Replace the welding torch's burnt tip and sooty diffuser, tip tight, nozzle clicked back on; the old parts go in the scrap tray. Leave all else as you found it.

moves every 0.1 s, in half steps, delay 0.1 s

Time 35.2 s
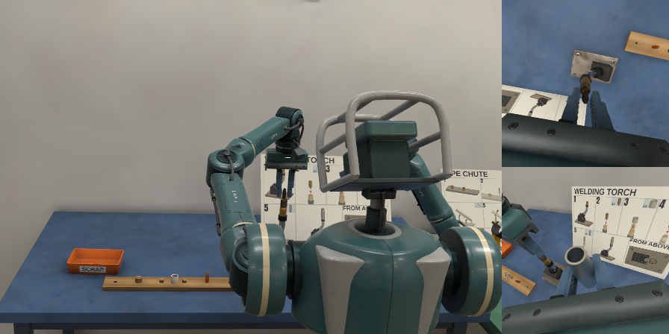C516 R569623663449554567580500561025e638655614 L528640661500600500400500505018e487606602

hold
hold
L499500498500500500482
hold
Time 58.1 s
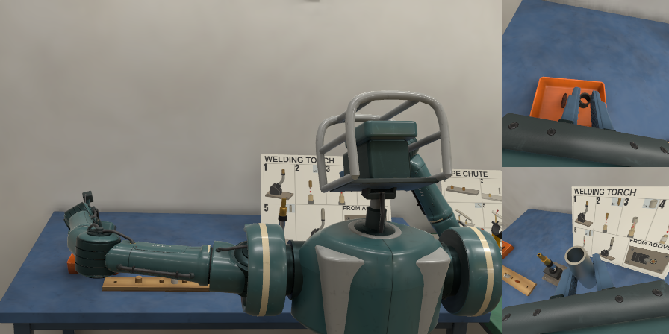C516 R569623663449554567580500561025e638655614 L405676651509562578599500489018e427633538

hold
L501502502
L502516506
L502532513e504494519
L502542518e505494525
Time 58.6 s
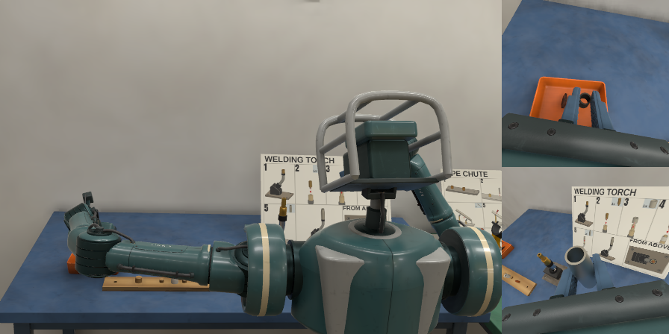C516 R569623663449554567580500561025e638655614 L406678651509563578599500489018e427633538

L502546518500498500500e503498529
L501540516
L502532513500500500515
L502518506
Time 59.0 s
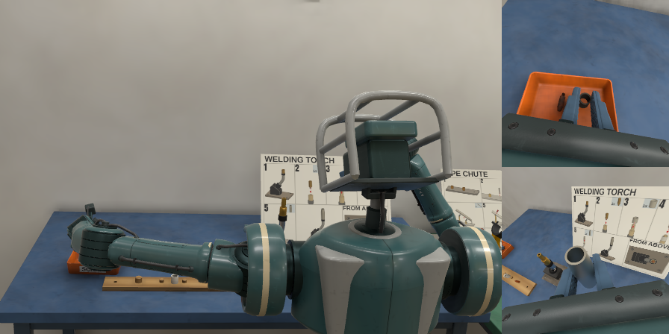C516 R569623663449554567580500560025e638655614 L406687655508563578599500490018e427633544

L501508502
L500500500
hold
hold
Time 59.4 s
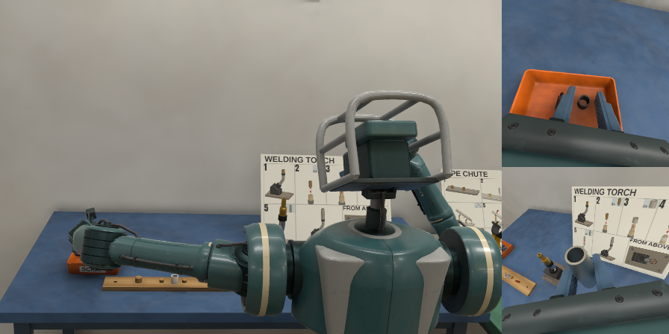C516 R569623663449554567580500561025e638655614 L406690656508562578599500490033e428633546

L500500500
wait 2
L500480500
L503456498
L515438487
L532432476500502500500
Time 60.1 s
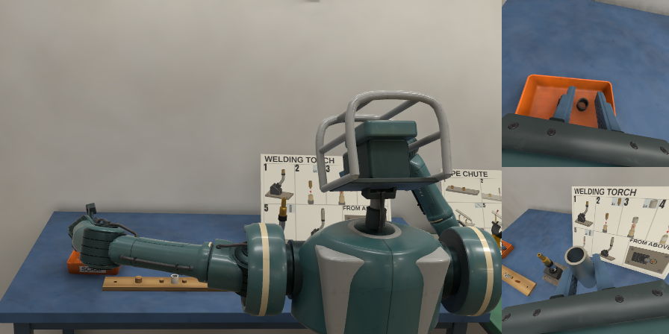C516 R569623663449554567580500561025e638655614 L407685656508562578599500489033e427632544

L555452460502504499500
L571478449502506499500
L579492441502506499500
L583496441502506499500
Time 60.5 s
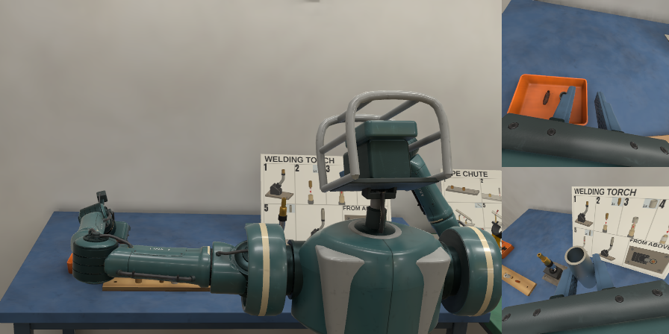C516 R569623663449554567580500561025e638655614 L418674648510562578599500487033e426635531

L585498440502508499500
L585500440502508499500
L583500441502508499500
L583500441502508499500
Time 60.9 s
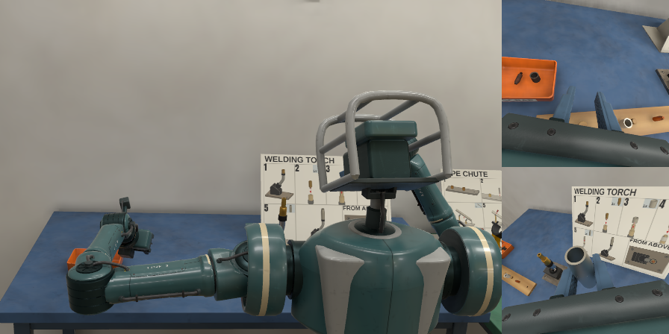C516 R569623663449554567580500561025e638655614 L436673634514560579598500483033e428643516

L580506443502506499500
L570514450502506499500
L545526470e512514472
L521534485
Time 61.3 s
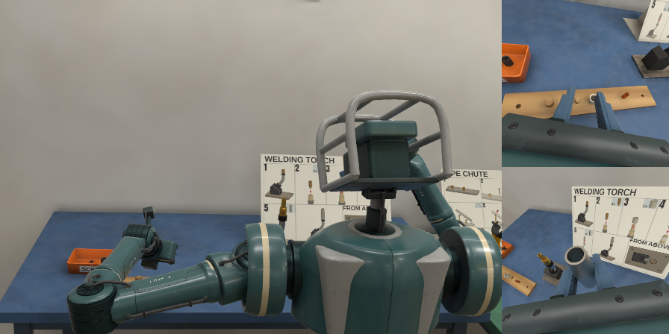C516 R569623663449554567580500561025e638655614 L452674622517559579598500478033e432647504

L507524495
hold
hold
hold
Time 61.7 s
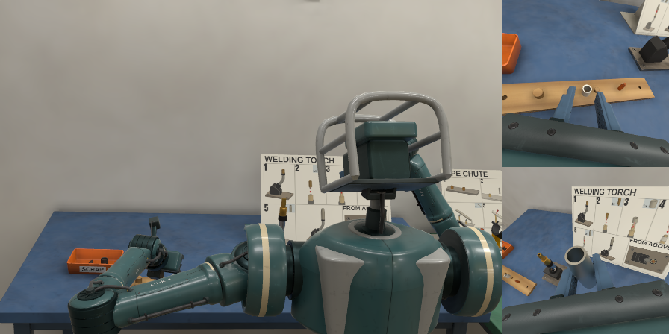C516 R569623663449554567580500561025e638655614 L455679620518559579597500478033e433648502

L505512511
L511522524
L514526527498502501500
L511526526
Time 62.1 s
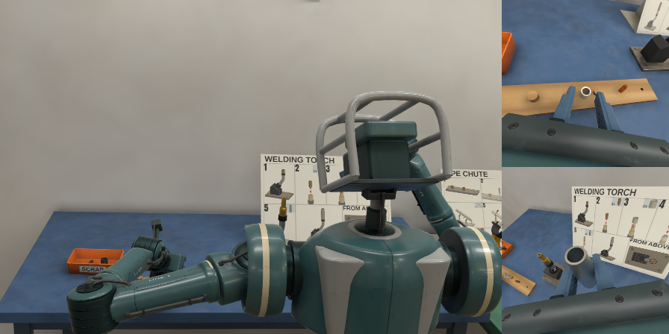C516 R569623663449554567580500560025e638655614 L457682623519559579597500477033e432646505

L509524523
L506520520
L503510512
L501502504
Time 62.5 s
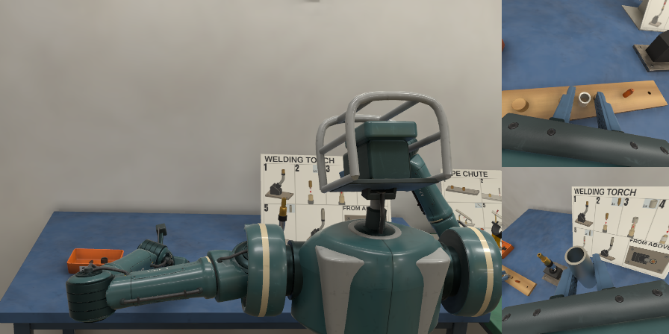C516 R569623663449554567580500560025e638655614 L459687628519559578597500476033e429643513

hold
L499500498500500500481
L500500500
hold
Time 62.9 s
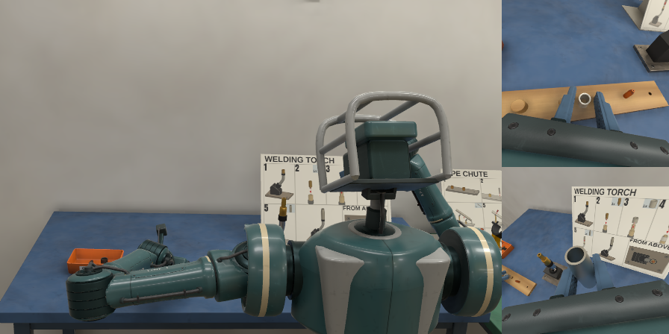C516 R569623663449554567580500561025e638655614 L459687628519559578597500477026e429643513

hold
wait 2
L500494500
L500486500
L500482500
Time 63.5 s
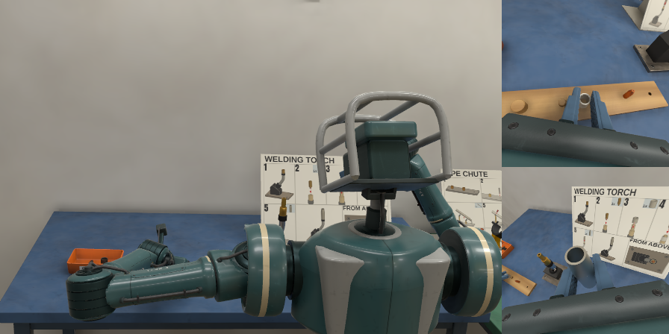C516 R569623663449554567580500561025e638655614 L459687628519559578597500477018e429643513

L500478500
L503462501500502500500
L507444503502504499500
L522428507500506500500
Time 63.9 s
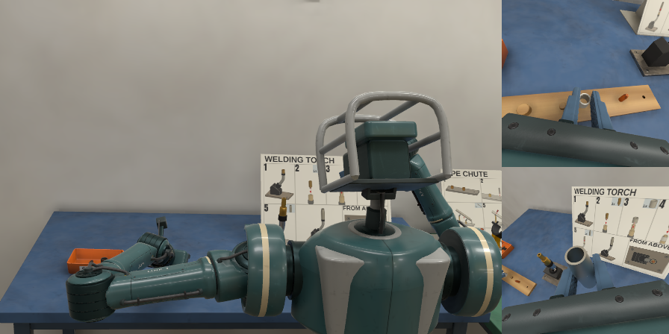C516 R569623663449554567580500561025e638655614 L459681628519559578597500476018e429643513

L539418515500508500500
L561426521500510500500
L577440527500508500500
L585448532500506500500
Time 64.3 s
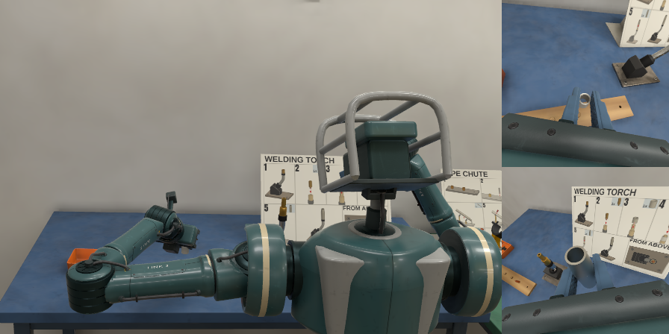C516 R569623663449554567580500560025e638655614 L467665631524559577596500470018e427640519

L587452532500508500500
L589454531502508499500
L589454531502508499500e509446581
L587454532500508500500
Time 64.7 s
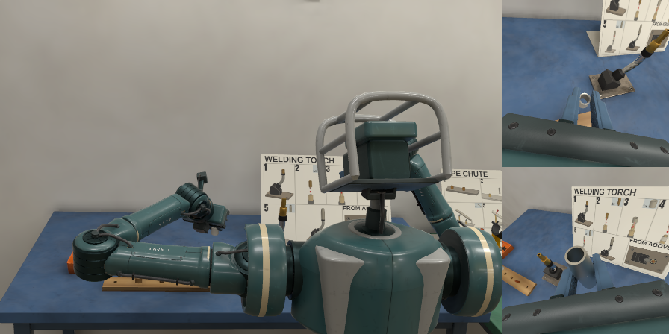C516 R569623663449554567580500560025e638655614 L486654638528559575594500465018e426631536

L587452532500506500500
L589454531500506500500
L586454531502508499500
L585454529502508499500
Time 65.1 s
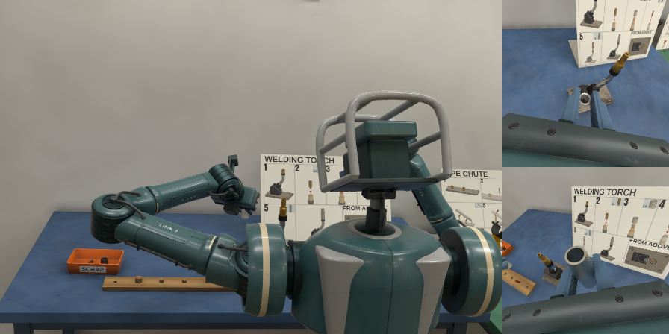C516 R569623663449554567580500560025e638655614 L505644645531560574592500461018e432619555

L579460526500506500500e545450562
L561468521500504500500
L543476514500504500500
L522488507
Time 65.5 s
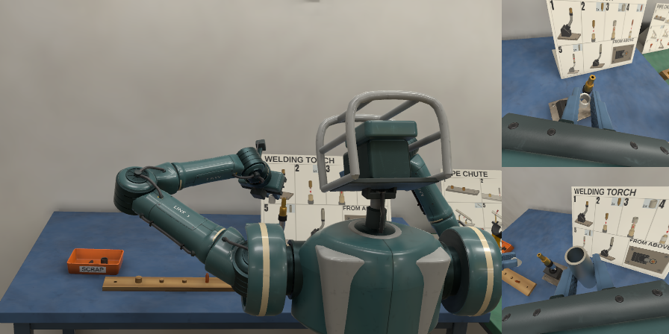C516 R569623663449554567580500560025e638655614 L522636650535560572590500457018e441609568

hold
hold
hold
L500500500
